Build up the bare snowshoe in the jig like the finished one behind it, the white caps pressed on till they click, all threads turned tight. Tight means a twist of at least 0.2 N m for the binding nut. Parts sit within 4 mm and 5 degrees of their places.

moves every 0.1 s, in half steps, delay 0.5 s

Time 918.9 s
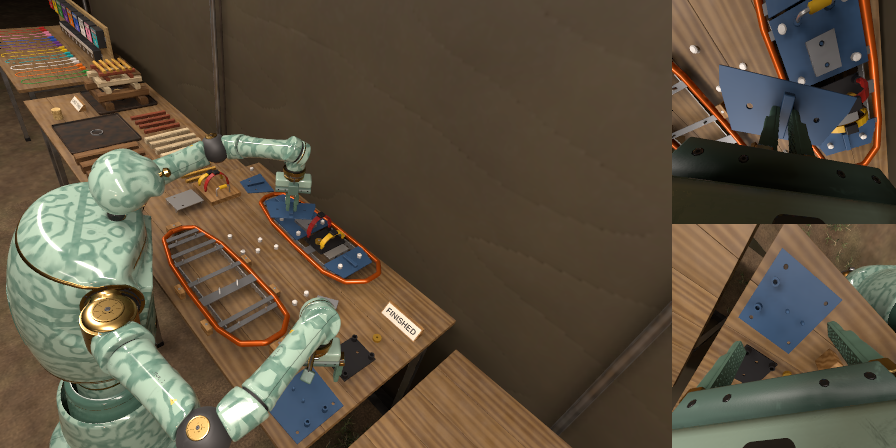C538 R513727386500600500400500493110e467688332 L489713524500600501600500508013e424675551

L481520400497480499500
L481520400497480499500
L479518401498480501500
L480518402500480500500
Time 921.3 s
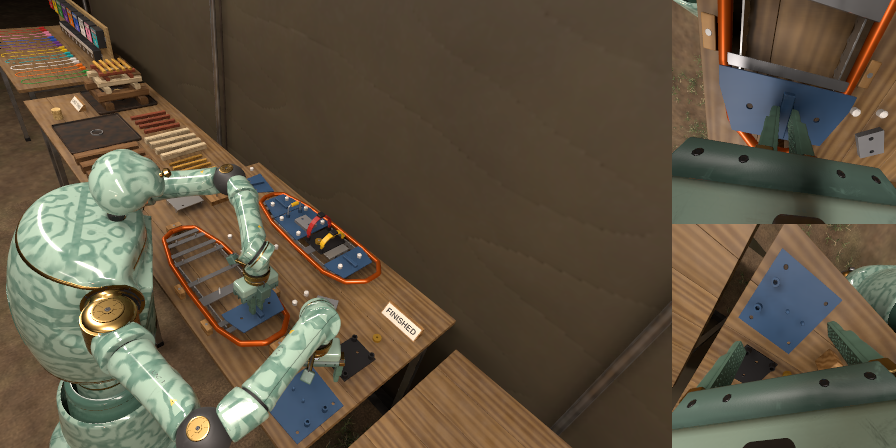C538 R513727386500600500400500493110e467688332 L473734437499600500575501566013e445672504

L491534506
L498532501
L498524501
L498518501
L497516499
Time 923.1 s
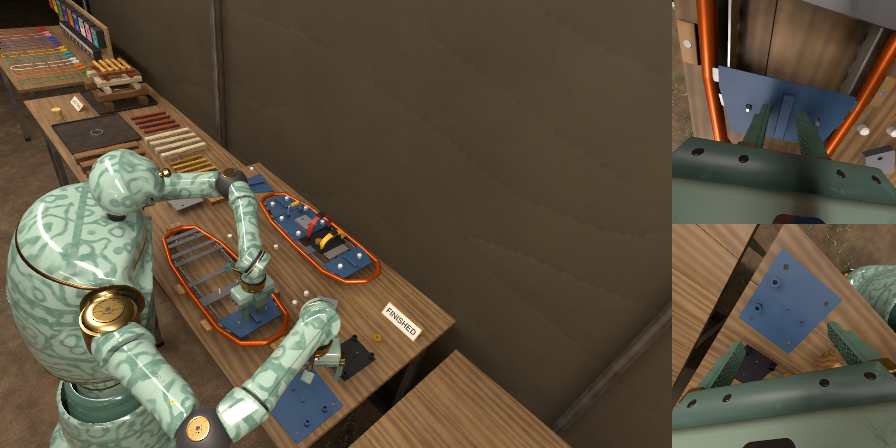C538 R513727386500600500400500493110e467688332 L471744440500600501575500566036e446678507

L487492600500478500500
L485498607500476500500
L484500608500474500500
L484500610501474502500
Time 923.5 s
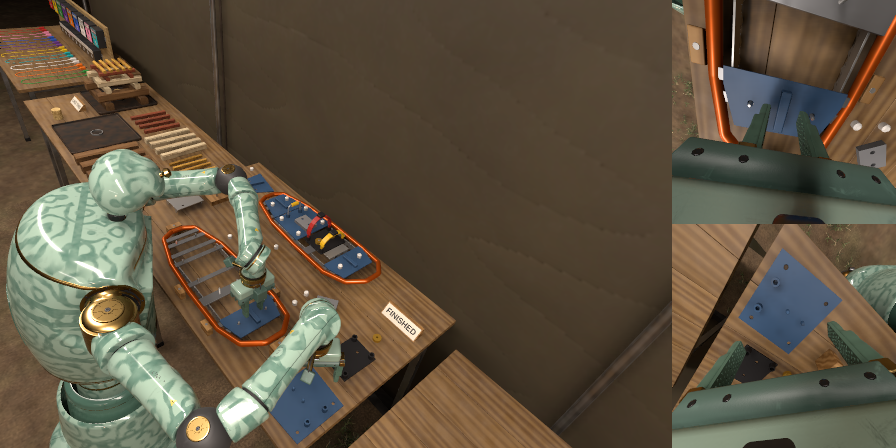C538 R513727386500600500400500493110e467688332 L470738443500600501574500568036e444673512

L484500610501474502500e447504588
L484502610501476502500
L484502610501476502500
L484502610502476499500
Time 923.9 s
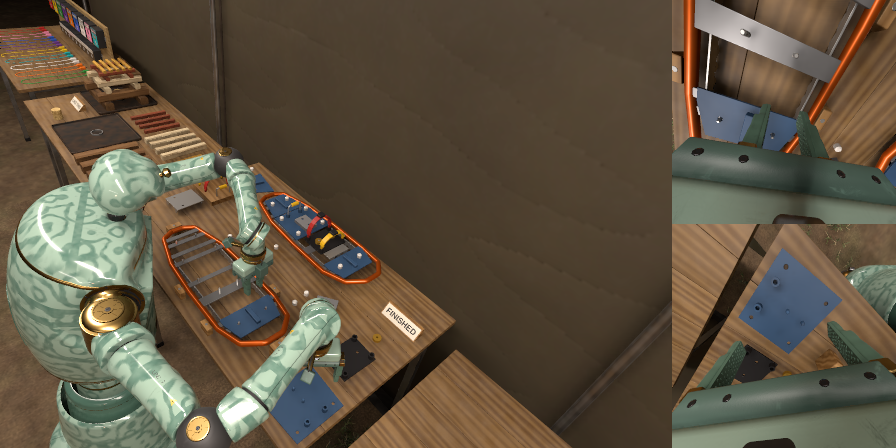C538 R513727386500600500400500493110e467688332 L468737464500600500562500579036e437670532

L484502610502474499500
L485502612501474502500
L487500611501476502500
L486500609503476501500
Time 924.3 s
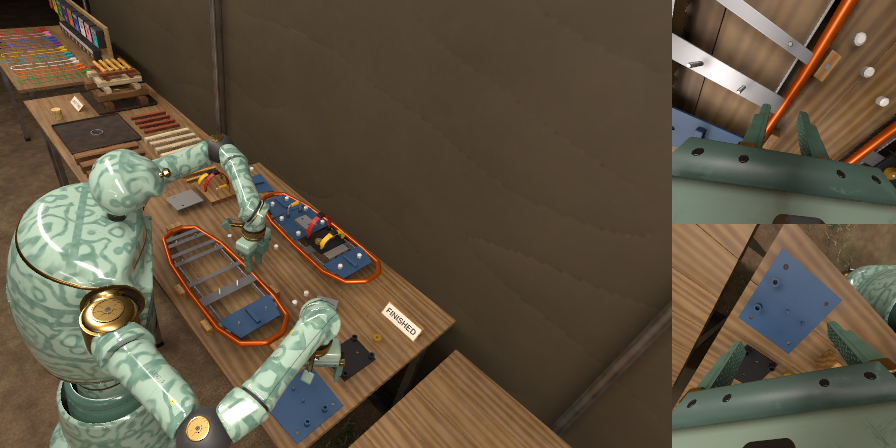C538 R513727386500600500400500493110e467688332 L465737487500600500546500589036e424671550

L484500610502476499500
L485500607500476500500
L485502607501474502500
L484502610503474501500
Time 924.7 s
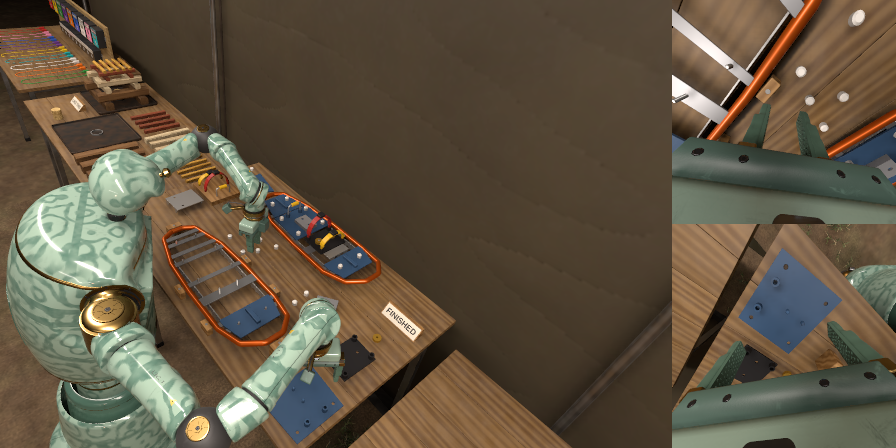C538 R513727386500600500400500493110e467688332 L462737511500600500529501596036e409673563

L484504610502476499500
L485504607502476499500
L485504607500476500500
L485502607500476500500
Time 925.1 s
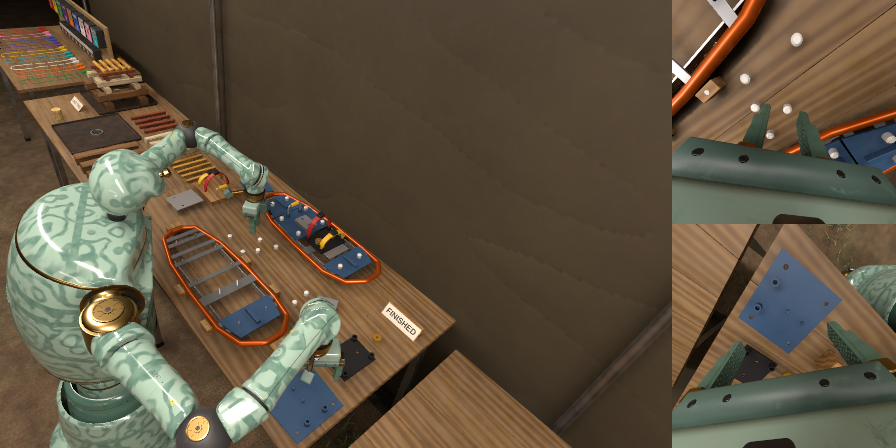C538 R513727386500600500400500493110e467688332 L459737534500600499512501599036e395676570

L485502607502476499500
L485504607503476501500
L486504609503474501500
L488504609502474499500
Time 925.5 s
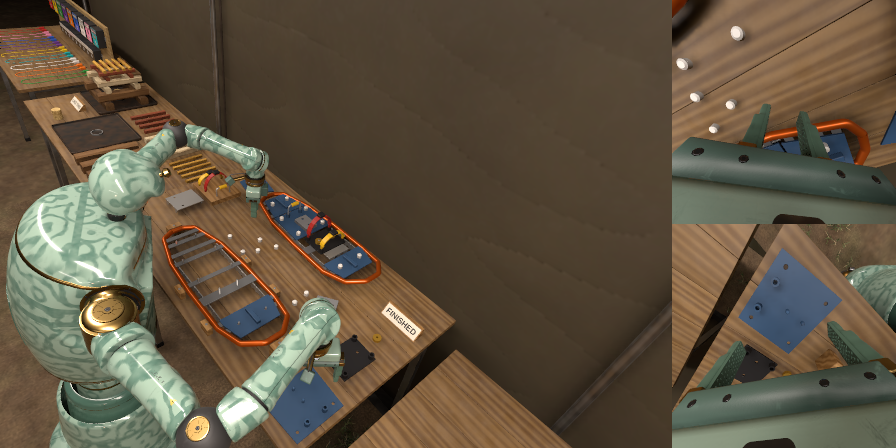C538 R513727386500600500400500493110e467688332 L456738557500600500493500600036e384679574

L487506607502476499500
L487508607502476499500e520500496
L487510607502476499500
L489510595502478499500
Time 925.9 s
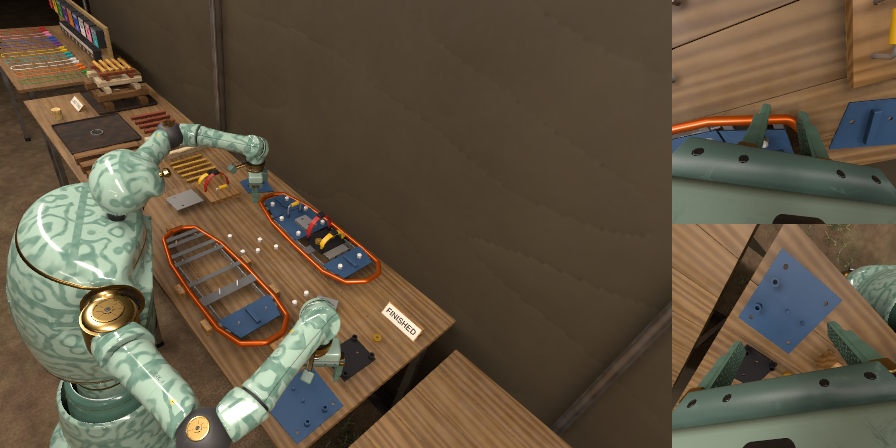C538 R513727386500600500400500493110e467688332 L452739580499600499476500597036e380681575

L492508575502484499500
L497504546502490499500
L501500519
hold
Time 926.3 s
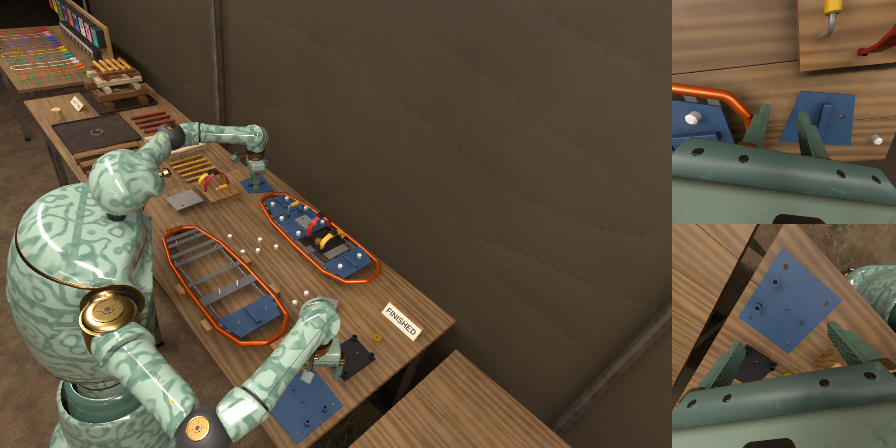C538 R513727386500600500400500493110e467688332 L449741603499600499458500591036e384682574

hold
hold
hold
hold
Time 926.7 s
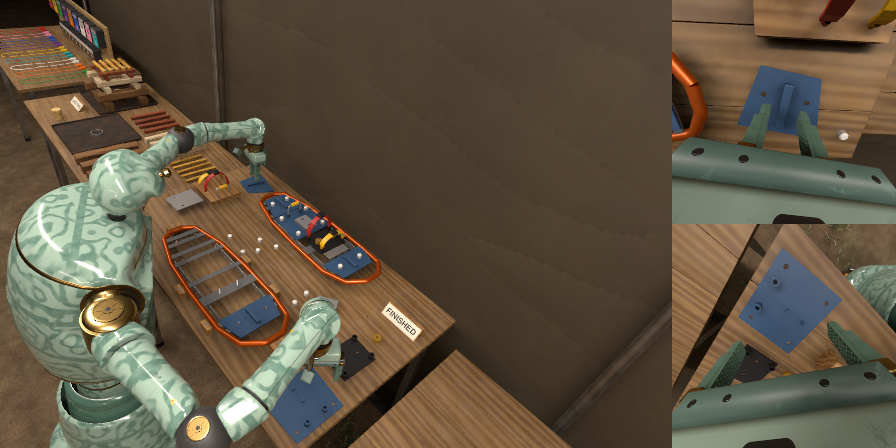C538 R513727386500600500400500493110e467688332 L448743617499600499449501586036e391684572

L502498499
hold
hold
L499500498
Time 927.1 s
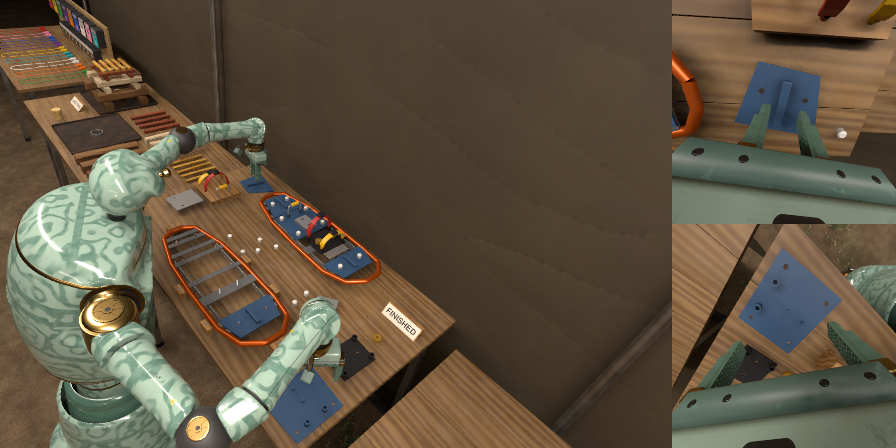C538 R513727386500600500400500493110e467688332 L448743617500600500449500586036e391684572

hold
L499502498
L499514498
L498530496
L498538496
L499534498
L500520500502498499500
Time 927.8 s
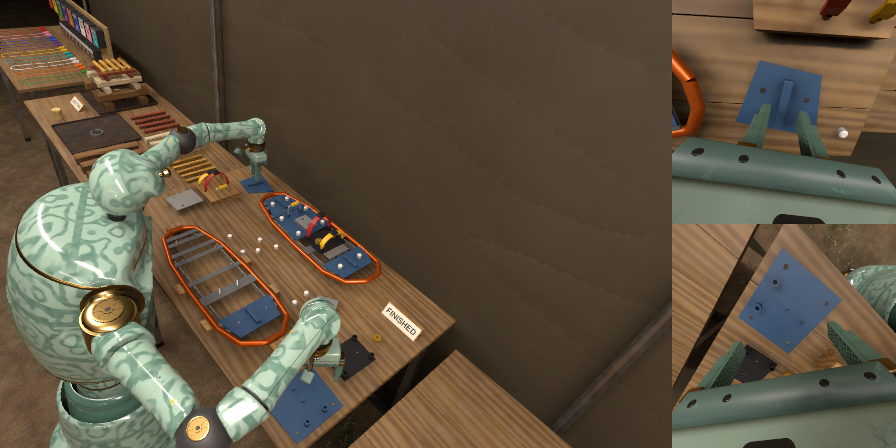C538 R513727386500600500400500493110e467688332 L448743617500600500449500586036e391684572

hold
hold
hold
hold
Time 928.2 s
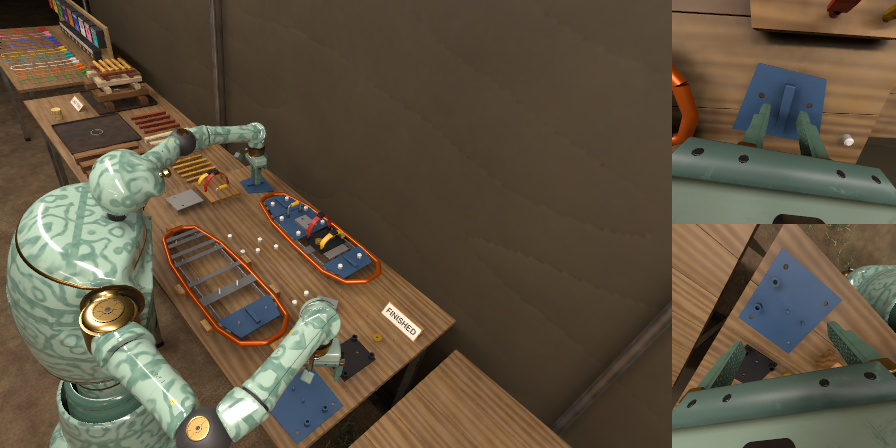C538 R513727386500600500400500493110e467688332 L448749616499600500449500586036e391687572

L499498498500500500464
hold
hold
L498500501
L498496501
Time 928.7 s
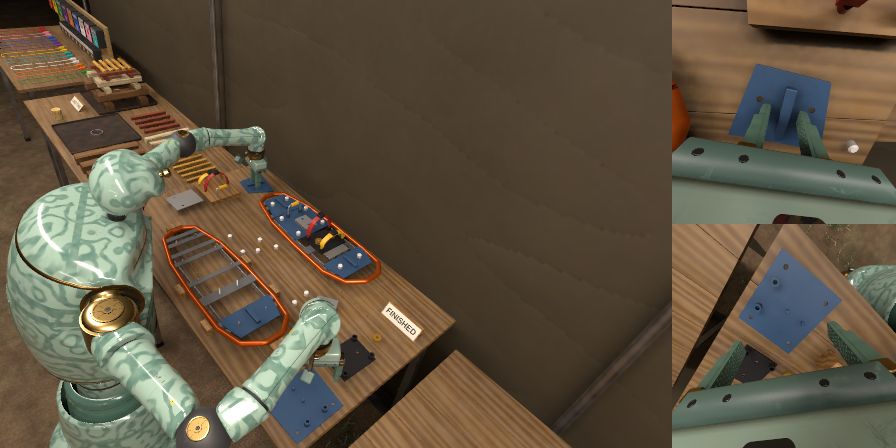C538 R513727386500600500400500493110e467688332 L448751616500600500448500586036e391687573

L498480501
L499458498
L498436496
L497420497
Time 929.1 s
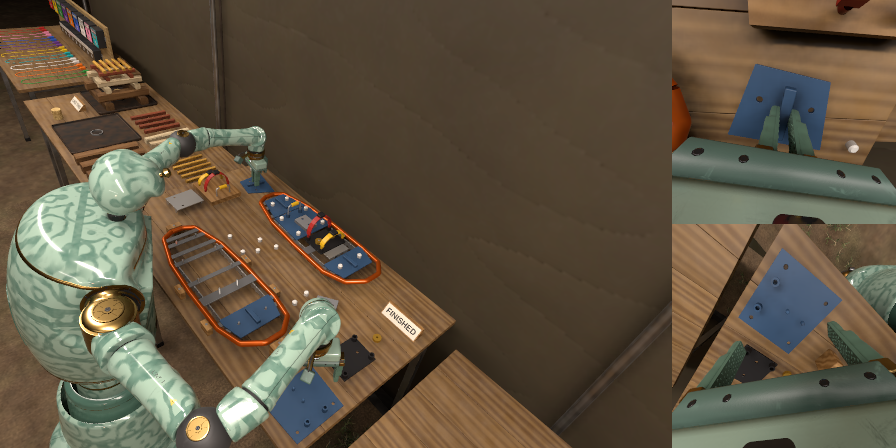C538 R513727386500600500400500493110e467688332 L448751616500600500448500586013e391687573

L497406497e498460496
L496400495e502456495
L496416495e504464494
L497440497e509472494
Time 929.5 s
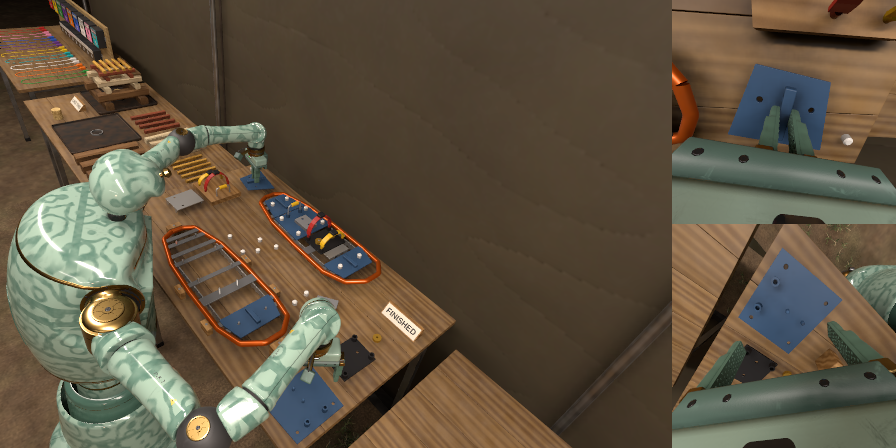C538 R513727386500600500400500493110e467688332 L448743616500600500448500585013e390684573

L499468498e505488496
Le504494498
hold
hold
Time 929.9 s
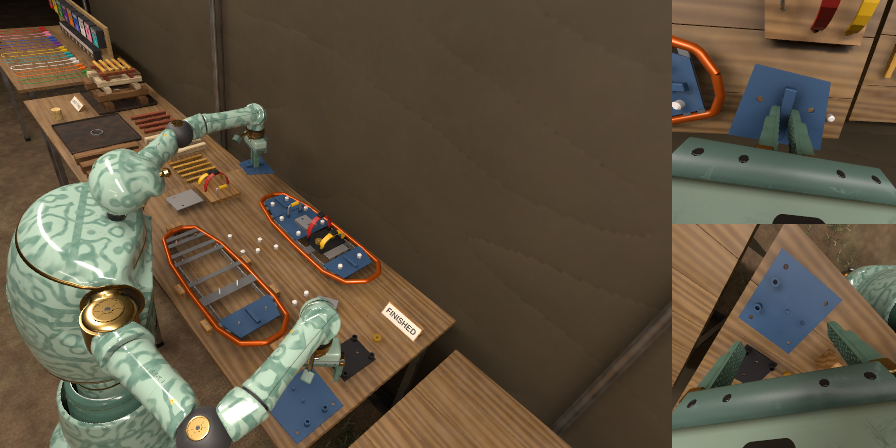C538 R513727386500600500400500493110e467688332 L448724615500600501448500586013e389676572

hold
hold
L498498501 B499498503
B497492513
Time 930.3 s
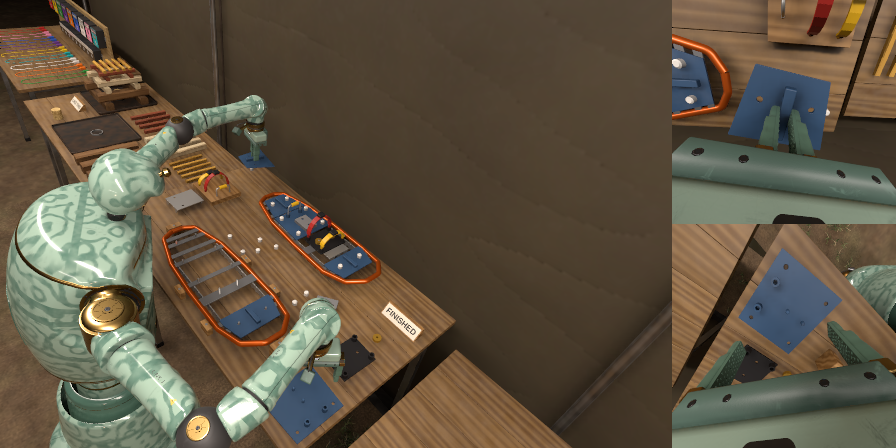C538 R513727386500600500400500493110e467687332 L448720615500600500448499586013e390674571

B494484528
B491475543
B488468555
B487462564
B486459571
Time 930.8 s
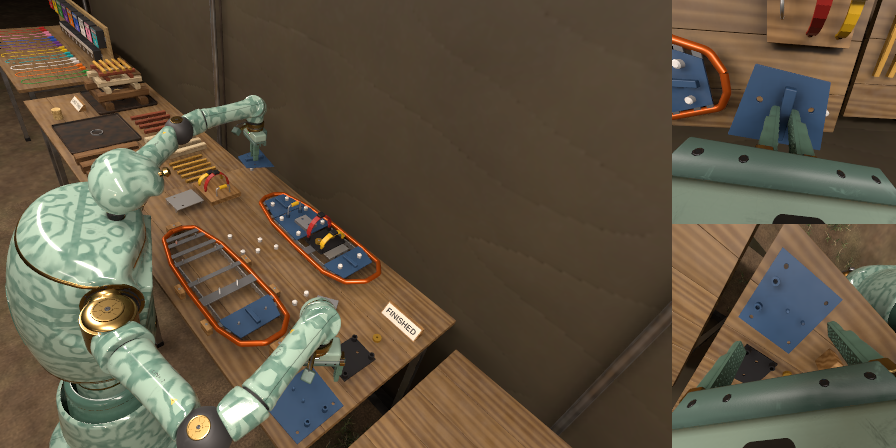C538 R514727387500600500400500491110e469687332 L445720615499600500447499585013e388674570

B485457574
B485456574
B486458571
B487462565
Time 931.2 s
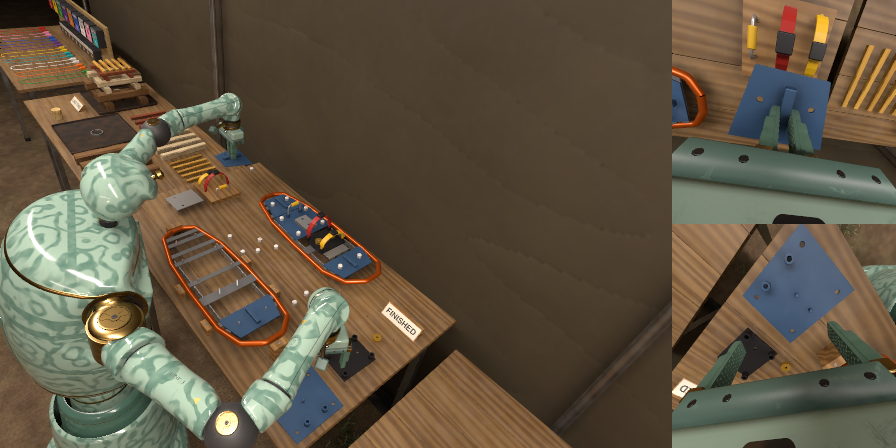C538 R519727397500600500403500476110e483687336 L416720612500600500435499576013e367674559

B489468555
B491474544
B493483530
B496492515
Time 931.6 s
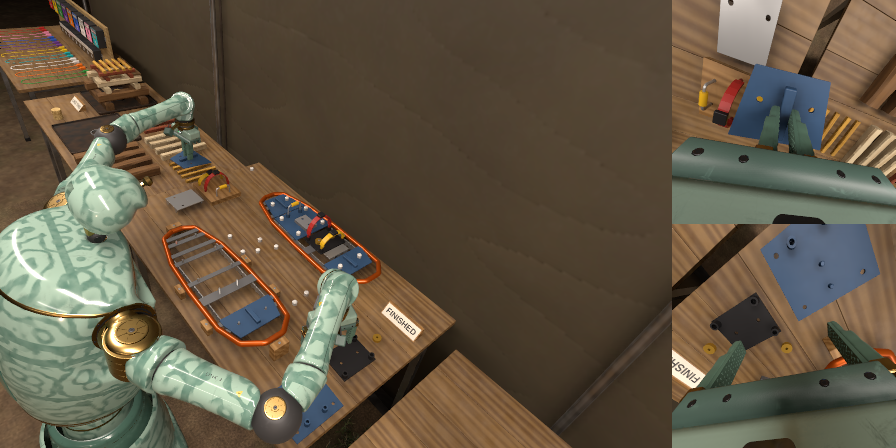C538 R523727412500600500410500456110e501687345 L377720600500600500420499560013e340674538

hold
hold
hold
hold
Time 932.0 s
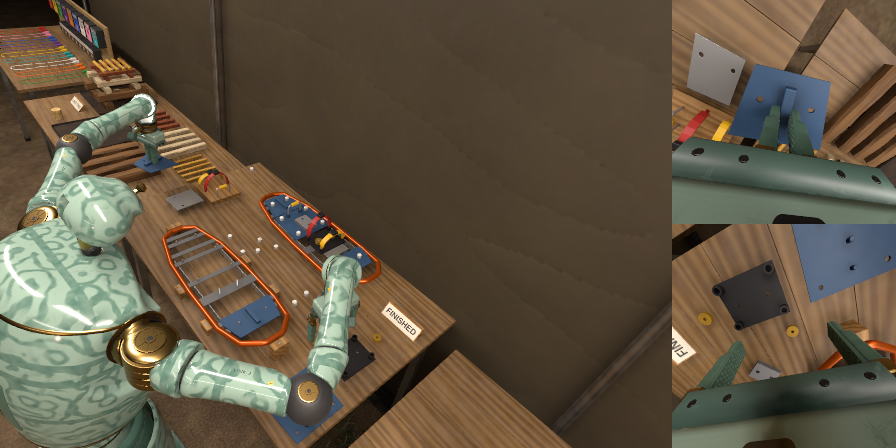C538 R525727422500600500417500444110e512687352 L354720588500600500413499548013e326674522

hold
hold
L510502483500512500500
L523504467500524500500
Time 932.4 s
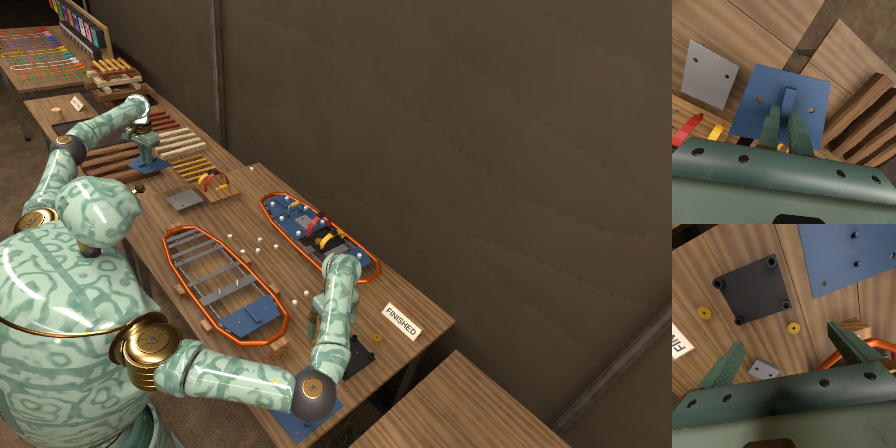C538 R525727423500600500417500444110e512687353 L353720588499600500412499548013e325674521

L533508450500534500500
L542512438499544498500
L550514428499552498500
L556516419498558501500
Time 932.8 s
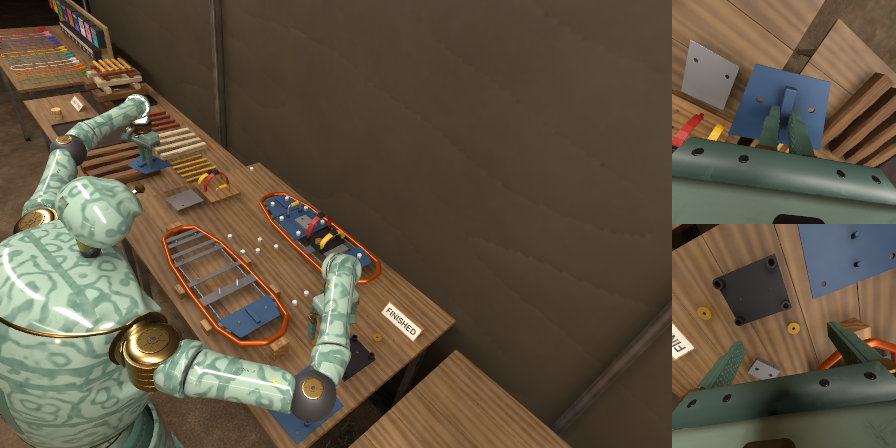C538 R525727423500600500417500444110e512687353 L354720587499600500414499551013e324674521

L559518416498560501500
L559516416497560499500
L559516416497560499500
L559516416497560499500
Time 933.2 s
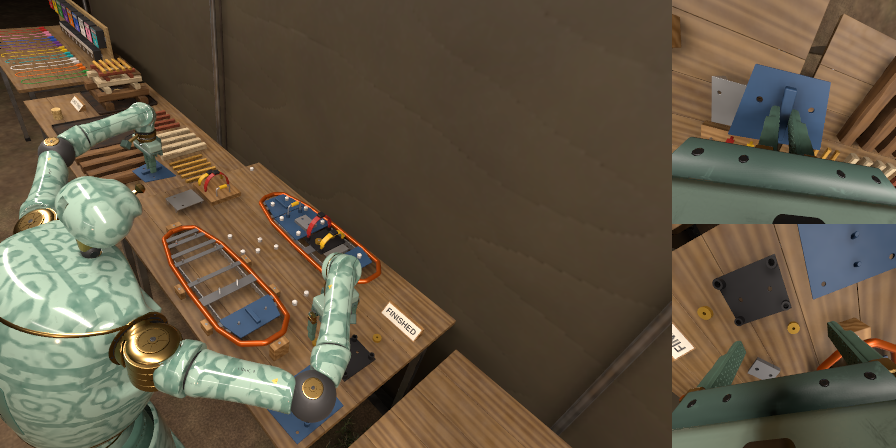C538 R525727423500600500417500444110e512687353 L362723575500600501433499574013e316676519

L560516415498562501500e513500505
L559518418498562501500e520494507
L559518418498560501500e525498509
L560516415497560499500
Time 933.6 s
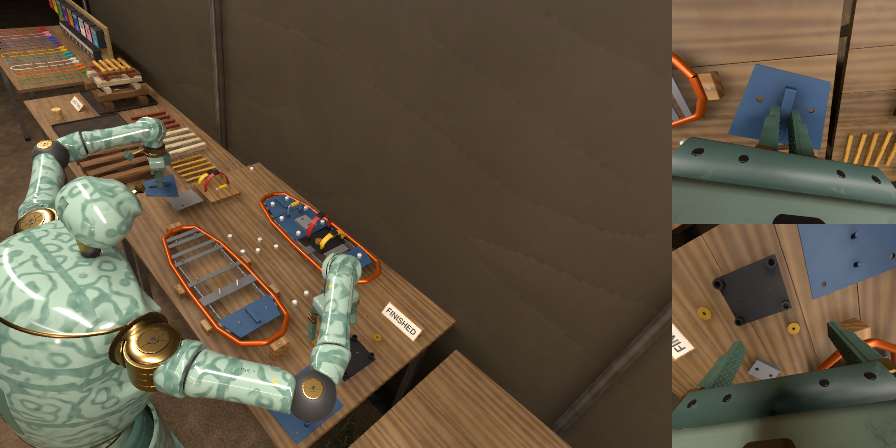C538 R525727423500600500417500444110e512687353 L375726557500600501471499596013e314678518

L559516416497560499500
L559516418500562500500
L559516418500560500500
L556518419497558499500
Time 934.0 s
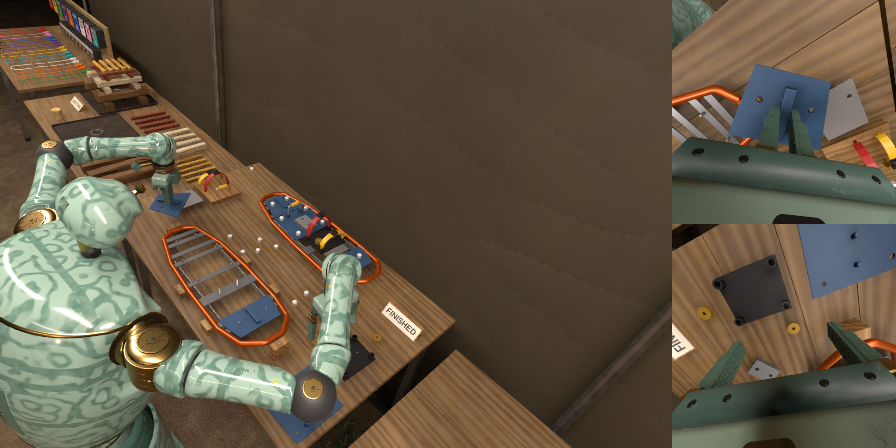C538 R525727423500600500417500444110e512687353 L387730540499600501515499599013e318678519

L543518437497546499500
L530516457500530500500
L516510476500516500500
hold
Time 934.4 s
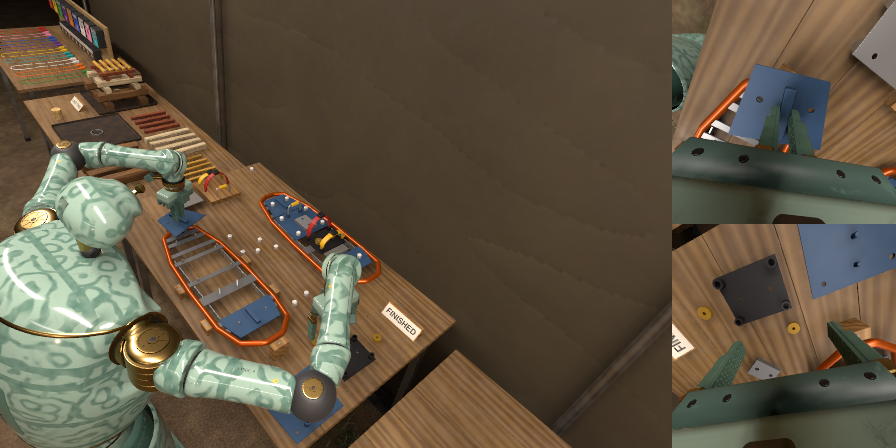C538 R525727423500600500417500444110e512687353 L400734522499600501556500583013e327679522

L499500498499502498500
hold
hold
L500498500
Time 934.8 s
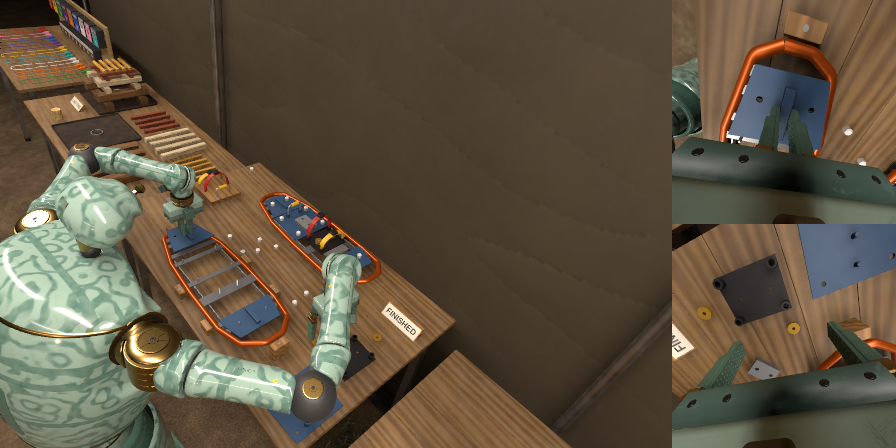C538 R525727423500600500417500444110e512687353 L407737512499600500575500566013e336681524

L500500500
L500506500
L500514500
L500516500
L500516500502500499500
L500518500
